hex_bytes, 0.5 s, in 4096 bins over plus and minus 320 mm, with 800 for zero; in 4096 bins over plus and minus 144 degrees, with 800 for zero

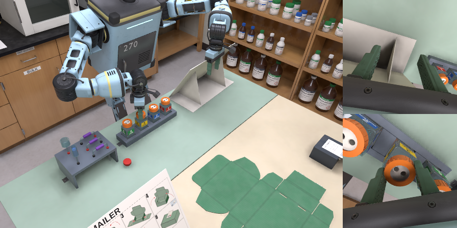R -137 927 1076, 0 100 0, 5 0 -100, 46. L 227 782 1262, 0 100 0, -62 0 -78, 62. Base. Camera 1044, 1 65 76, 100 -2 0

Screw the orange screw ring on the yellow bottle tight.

8007FF8067FE800B60ABE8008008008008008006ED800800800
